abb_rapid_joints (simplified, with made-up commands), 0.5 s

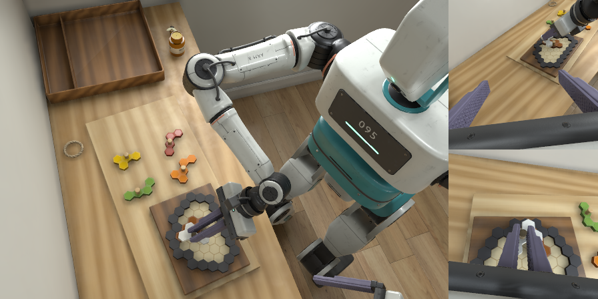R joints 91 19 -109 111 -135 93 119, 521 -100 99, 64 -25 -72, -36 -93 0, 13. L joints 17 51 6 126 -91 81 -21, 449 208 240, 45 -66 -60, -84 -54 -4, 128. Torso joints 316. Base. Camera 714 142 1083, -36 -35 -87, -79 60 8
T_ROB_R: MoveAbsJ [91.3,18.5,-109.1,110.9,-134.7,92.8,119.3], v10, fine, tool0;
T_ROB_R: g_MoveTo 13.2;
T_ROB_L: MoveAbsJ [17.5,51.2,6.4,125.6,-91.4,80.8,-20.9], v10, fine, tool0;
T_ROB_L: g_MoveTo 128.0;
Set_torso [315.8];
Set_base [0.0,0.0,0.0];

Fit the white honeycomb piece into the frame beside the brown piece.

T_ROB_R: MoveAbsJ [90.9,17.2,-109.4,109.6,-135.7,91.5,118.6], v30, fine, tool0;
T_ROB_R: g_MoveTo 0.0;
T_ROB_L: MoveAbsJ [17.3,51.1,6.4,125.6,-91.4,80.8,-21.0], v10, fine, tool0;
Set_base [-0.3,0.0,0.0];
